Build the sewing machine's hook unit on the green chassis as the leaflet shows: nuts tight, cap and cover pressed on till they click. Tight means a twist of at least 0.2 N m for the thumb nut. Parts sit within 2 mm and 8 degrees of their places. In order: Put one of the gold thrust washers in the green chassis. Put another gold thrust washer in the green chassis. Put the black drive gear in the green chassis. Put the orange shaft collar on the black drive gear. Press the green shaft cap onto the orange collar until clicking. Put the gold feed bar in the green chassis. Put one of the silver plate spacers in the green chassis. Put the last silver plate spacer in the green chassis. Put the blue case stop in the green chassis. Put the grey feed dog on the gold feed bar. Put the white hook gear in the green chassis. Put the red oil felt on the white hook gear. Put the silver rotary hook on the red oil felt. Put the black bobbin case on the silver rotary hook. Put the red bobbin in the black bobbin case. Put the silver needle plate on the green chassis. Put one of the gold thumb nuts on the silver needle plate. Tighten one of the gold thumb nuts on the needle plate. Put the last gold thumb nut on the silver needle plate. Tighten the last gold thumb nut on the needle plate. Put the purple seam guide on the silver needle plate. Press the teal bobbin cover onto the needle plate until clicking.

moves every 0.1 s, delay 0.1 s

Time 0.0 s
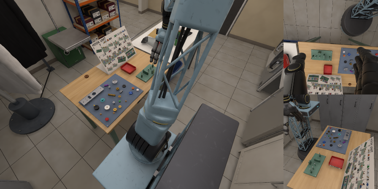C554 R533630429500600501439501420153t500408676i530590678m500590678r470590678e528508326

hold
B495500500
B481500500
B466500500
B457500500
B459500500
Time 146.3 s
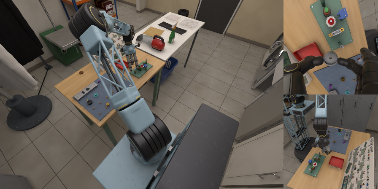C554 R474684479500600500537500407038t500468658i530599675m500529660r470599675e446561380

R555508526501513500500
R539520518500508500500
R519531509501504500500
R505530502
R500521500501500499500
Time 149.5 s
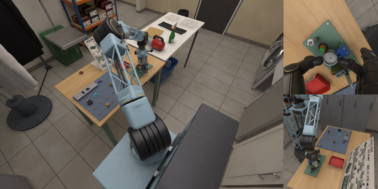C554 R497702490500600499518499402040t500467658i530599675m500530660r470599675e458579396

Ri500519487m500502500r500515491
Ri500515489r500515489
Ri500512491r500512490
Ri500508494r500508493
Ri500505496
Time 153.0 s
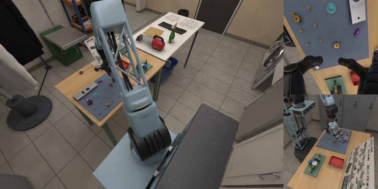C554 R435686428500600501440500580042t500466658i530625657m500531660r470622660e467528360

R475500476500453501500
R475500474500453501500
R475499474499453500500
R474499474499453500500
R473501473499453500500
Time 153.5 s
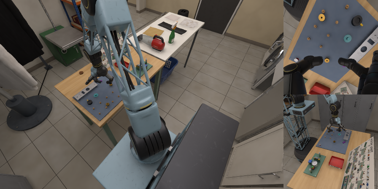C554 R421686414500600501400500503042t500466658i530625657m500531660r470622660e470527360

R472501472500453500500
R470503471500453501500
R469506469499453501500
R468511468499453500500
R468518468500455500500
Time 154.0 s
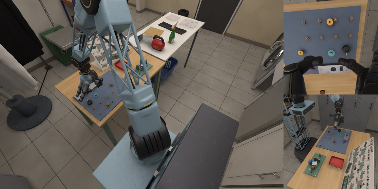C554 R405687399500600501435501424042t500466658i530625657m500531660r470622660e469529362

R472527473500460501500
R480532479500466501500
R490529489500477500500
R496521495500487500500
R499511498500494501500
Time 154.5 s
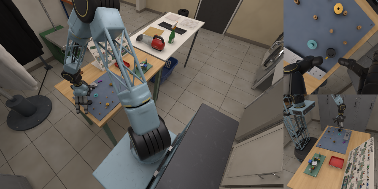C554 R393701386501600501498501400042t500466658i530625657m500532660r470622660e460539369

R500504500
hold
hold
R500505501
R501510501499501500500
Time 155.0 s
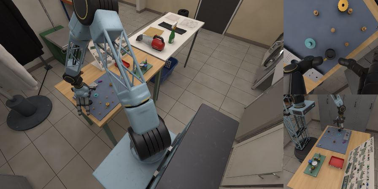C554 R393704386500600501504501400042t500466658i530625657m500532660r470622660e459541370

R501513501
R501511501
R500508500
R500506499
R500504500
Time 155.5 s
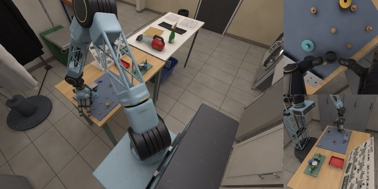C554 R393709387500600500503500400042t500466658i530625657m500532660r470622660e457545373

hold
hold
Rt500503500m500498500r500503497
Rt500506500m500495500
hold
Rt500504500m500495500
